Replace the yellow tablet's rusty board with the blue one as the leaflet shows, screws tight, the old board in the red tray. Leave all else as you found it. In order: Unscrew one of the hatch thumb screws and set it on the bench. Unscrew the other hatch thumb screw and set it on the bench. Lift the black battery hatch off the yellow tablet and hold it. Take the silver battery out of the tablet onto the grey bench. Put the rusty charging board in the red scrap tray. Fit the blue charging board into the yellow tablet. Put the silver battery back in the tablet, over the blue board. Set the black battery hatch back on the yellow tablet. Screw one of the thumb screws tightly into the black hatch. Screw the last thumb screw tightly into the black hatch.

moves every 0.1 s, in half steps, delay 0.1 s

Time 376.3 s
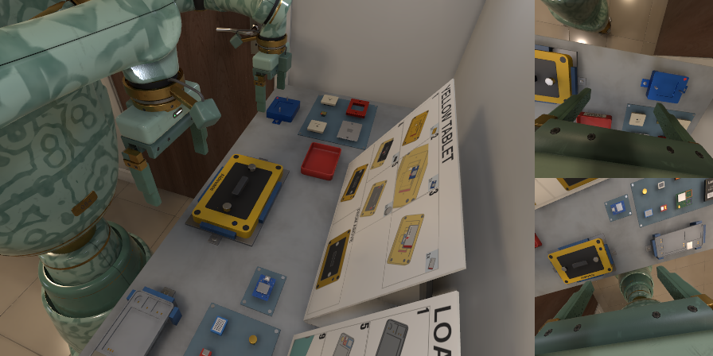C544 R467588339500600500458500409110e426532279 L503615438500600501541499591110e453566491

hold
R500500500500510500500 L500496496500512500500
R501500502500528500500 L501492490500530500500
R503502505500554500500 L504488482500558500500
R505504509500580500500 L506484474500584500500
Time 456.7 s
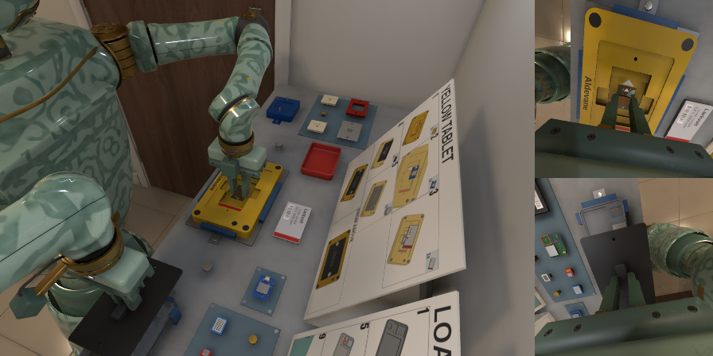C544 R447624306500600500407500536015e411557245 L485638377500600500593500464019e489578450

L507452505
L526456515
L555474529
L578490542
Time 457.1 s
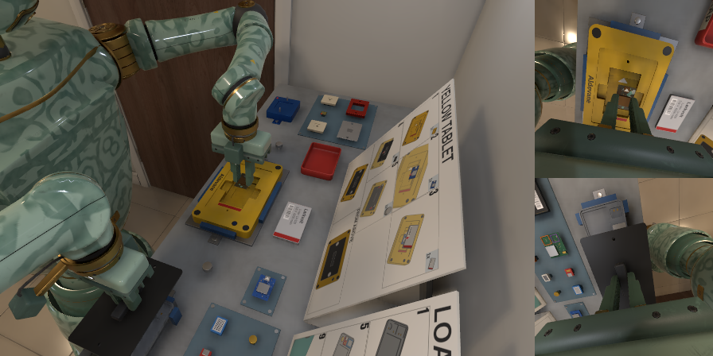C544 R447624306500600500407500536015e411557245 L489630379500600500593500464019e488572451

L590496549
L591498550
L591498550
L593496549
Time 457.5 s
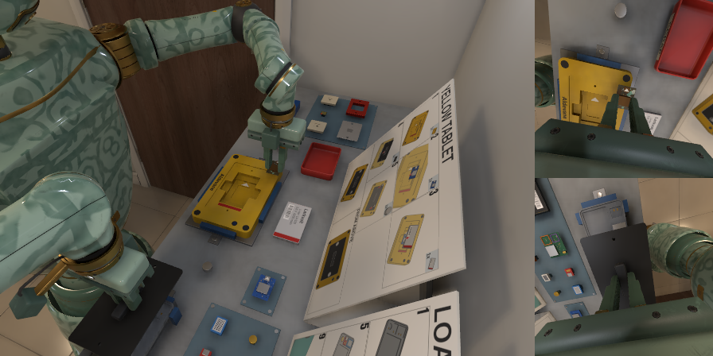C544 R447624306500600500407500536015e411557245 L507629389499600500593501464019e486574458

L594496551
L588502548498500496500
L580508543
L558516532
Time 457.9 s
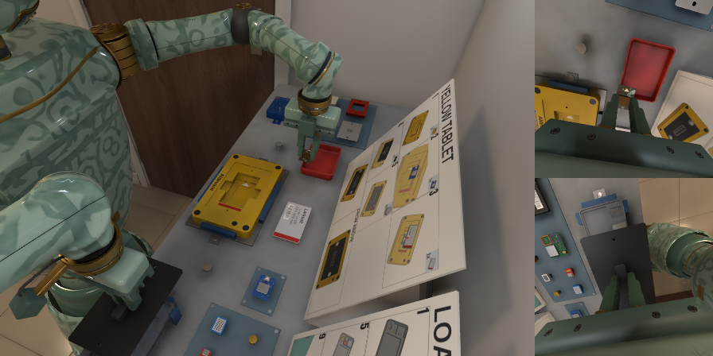C544 R447624306500600500407500536015e411557245 L526629399499600499593500464019e485576460

L532524517
L512522505
hold
L497502499
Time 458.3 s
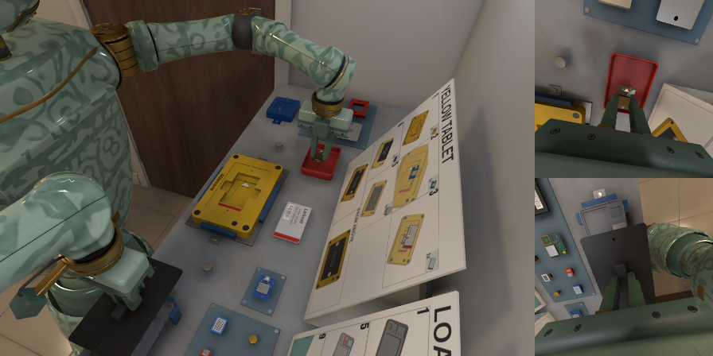C544 R447624306500600500407500536015e411557245 L532633403500600500593500464019e485579459

L497500499
hold
hold
L500514500
L498528501
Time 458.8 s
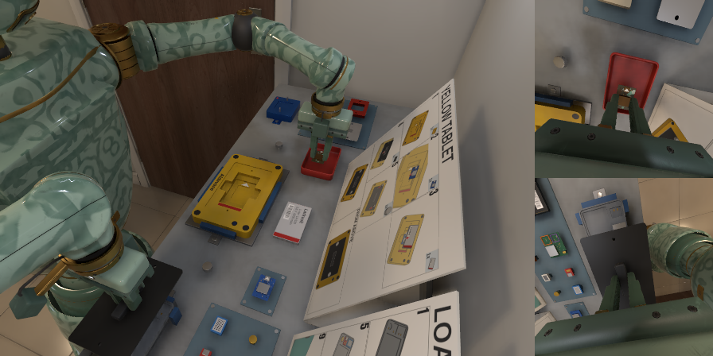C544 R447624306500600500407500536015e411557245 L532633403500600500593500464019e485580459

L498536501
L498532501
L500520500
hold
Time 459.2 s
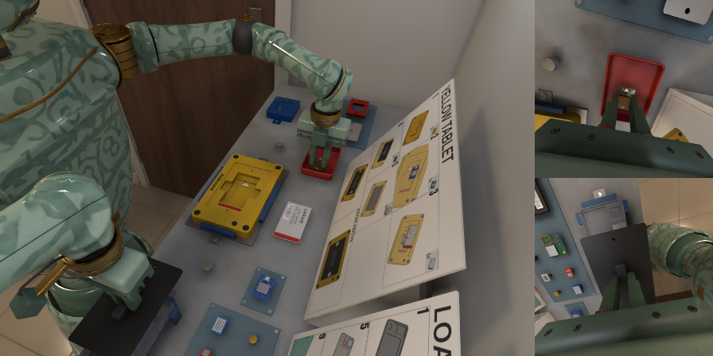C544 R447624306500600500407500536015e411557245 L532640403500600500593500464019e485583459

hold
hold
L498502501502500499510
L498500501502500499509
hold
